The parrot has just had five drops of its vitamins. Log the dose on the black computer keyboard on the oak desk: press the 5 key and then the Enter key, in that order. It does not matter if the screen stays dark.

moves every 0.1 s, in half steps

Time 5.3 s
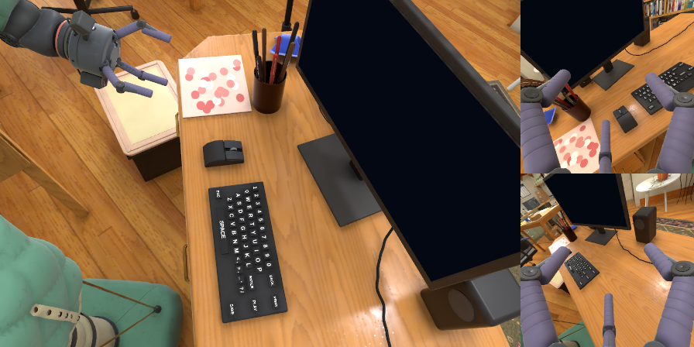C562 R529609198541521589591480463102e440538156 L464612357596521480482488402102e395514353

R498496499 L498498499
L507500490501502504500
L524506476501506511500
R498498499 L547514454501512519500
L567524437500516527500
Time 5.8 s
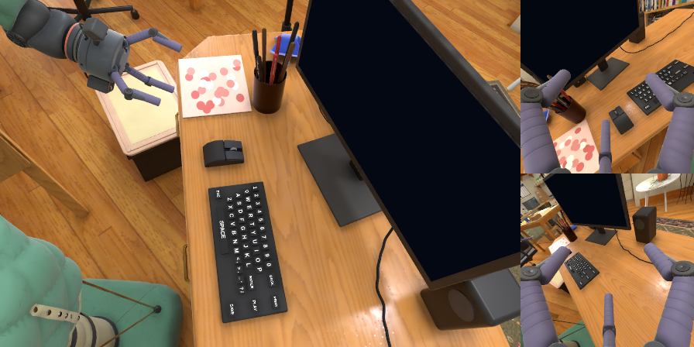C562 R529609198541521589591480463102e440538156 L469614353593527476479486403102e396513351

L579532424502518534500
L583538419503518539500
L583542419503514539500
L583546419505512537500
L583550419505508537500
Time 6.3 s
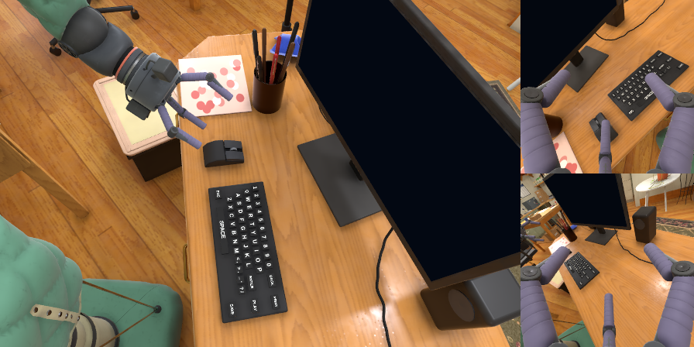C562 R529609198541521589591480463102e440538156 L488624336579551467472481406102e405511347

L583554420505504537500
L582558422505498537500
L583560425507494538500
L582566429507490538500
L582570431505486537500
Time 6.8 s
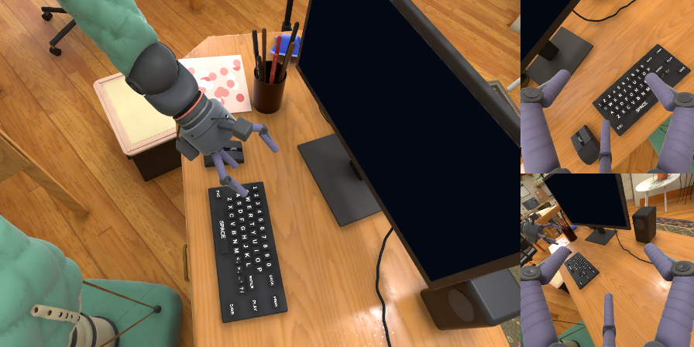C562 R529609198541521589591480463102e440538156 L505636321564571470479479405102e422516343

L578576436505482537500
L577582440504478537500
L566584449502476536500
L554580460501478532500
L539570476501480525500
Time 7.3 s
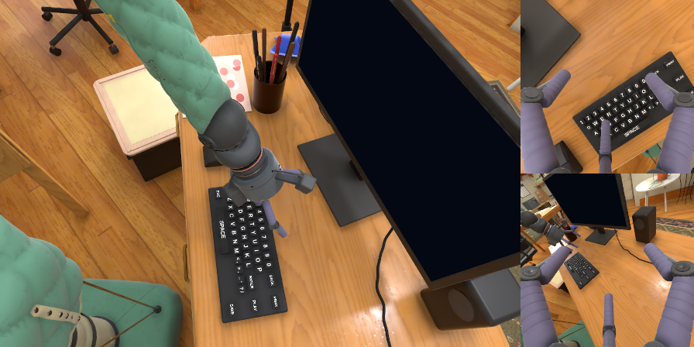C562 R529609197541521589591480463102e440537156 L521655309545587480501478403102e444528335

L524558489501484519500
L513538498500490513500
L504518499
hold
hold
hold
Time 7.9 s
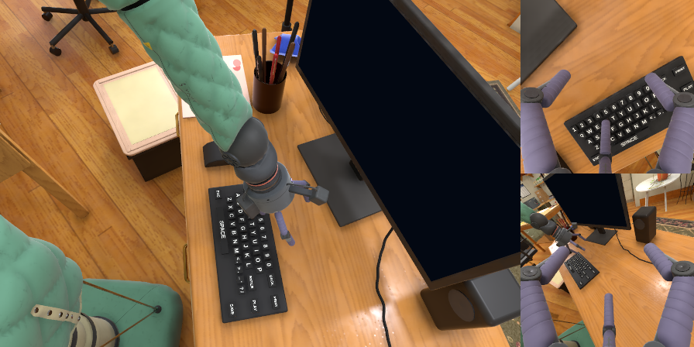C562 R529609197541521589591480463102e440537156 L524662308539590483508478403102e452534332

hold
hold
hold
L496496501
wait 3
L498500499
L498518499
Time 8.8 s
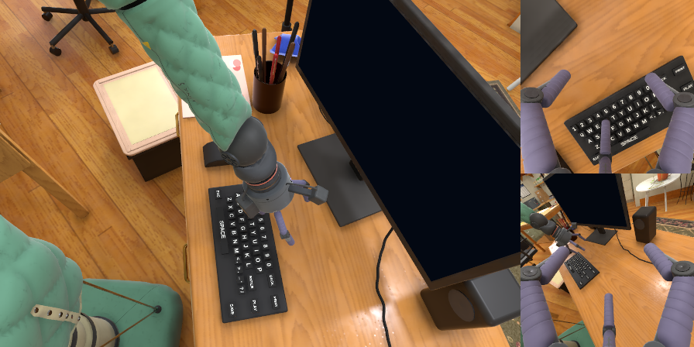C562 R529609197541521589591480463102e440537156 L524661308539590483508478403102e452534333

L498538499
L498550499
L498550499
L498544501
L498534501
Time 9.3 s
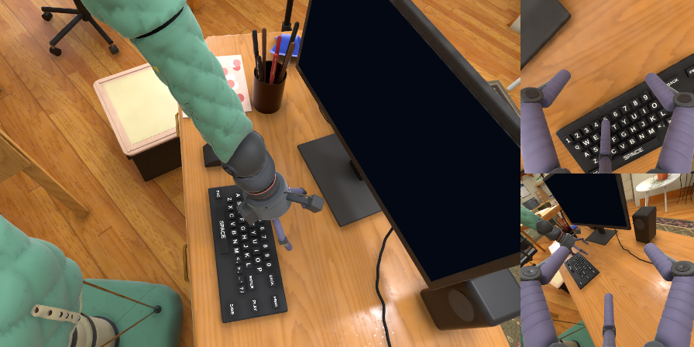C562 R529609197541521589591480463102e440537156 L524671308539590483508478403102e454542332

L498522501
L498506499
L498484499
L500464494
L494452471
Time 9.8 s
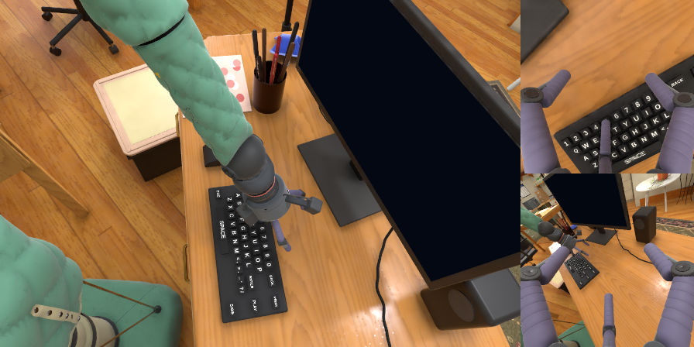C562 R529609198541521589591480463102e440538156 L524672308539590483508478403102e454543332

L488454442
L482466409
L479476389500502500500
L478490379
L478498379500504500500
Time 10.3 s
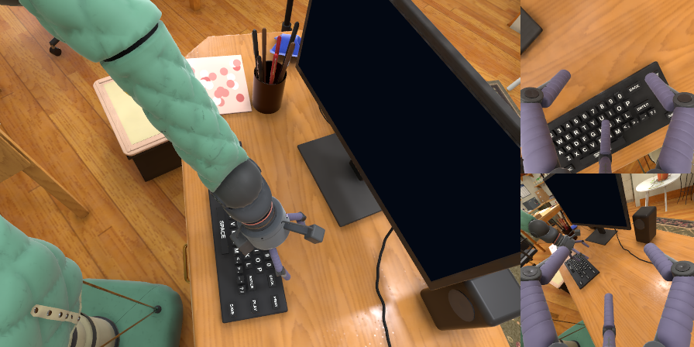C562 R529609197541521589591480463102e440538156 L521665290539590483507479403102e448540320

L480506394
L484510416e487532446
L490508449
hold
hold
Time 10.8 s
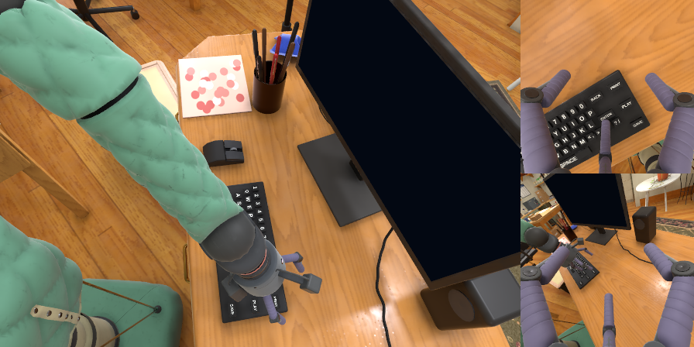C562 R529609197541521589591480463102e440537156 L519667273539591483506479402102e445544310

hold
hold
L495514503
L495530503
L495540503
L497534503
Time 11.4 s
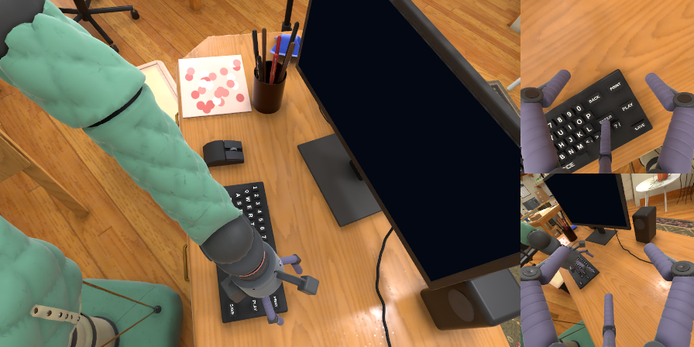C562 R529609197541521589591480463102e440537156 L518671273539591482506478403102e445548310

L498522501
L498506501
L496484501
L498462499
L496434501
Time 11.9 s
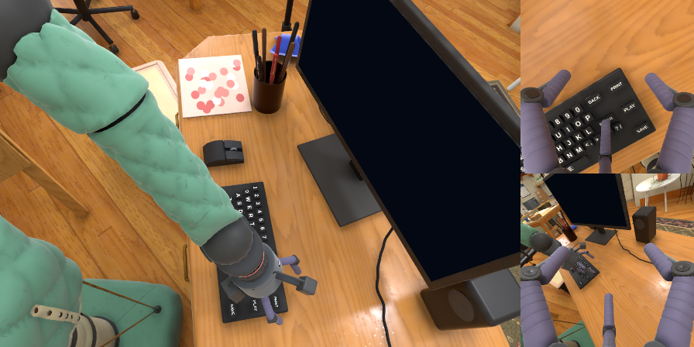C562 R529609197541521589591480463102e440538156 L518673273538591483506479402101e445548310

L490414505
L478400510
L466396515
L454396520
L444400525
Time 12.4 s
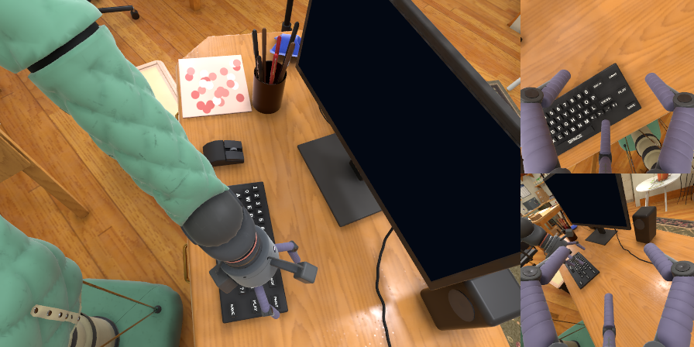C562 R529609197541521589591480463102e440537156 L514652275539590482506479403102e438531313

L442414526
L442428526
L452448521
L464464516
L479480508
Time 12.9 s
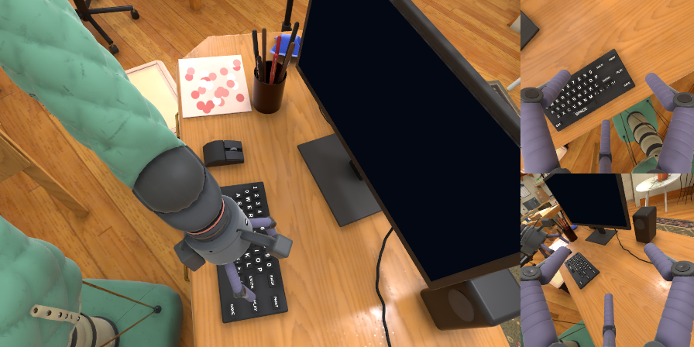C562 R529609197541521589591480463102e440538156 L503638280539590482506478403102e426519318

hold
hold
hold
hold
hold
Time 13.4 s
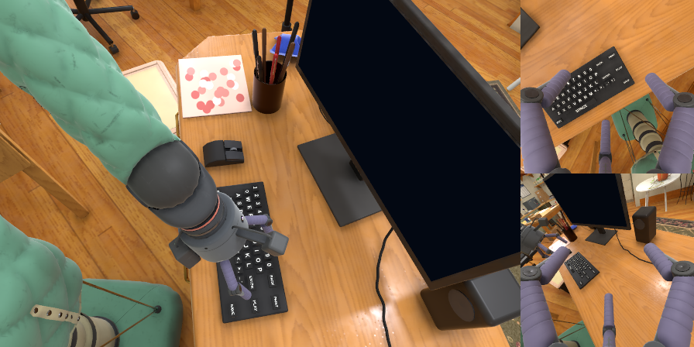C562 R529609197541521589591480463102e440538156 L502637280539590482506479403102e425518319

hold
hold
hold
hold
hold
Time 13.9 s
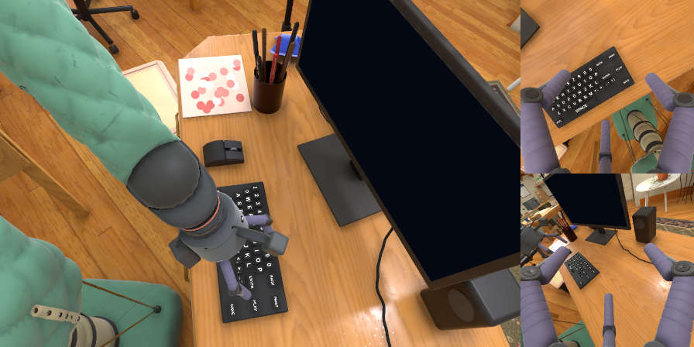C562 R529609197541521589591480463102e440538156 L502637280539590482506479403102e425518319

done
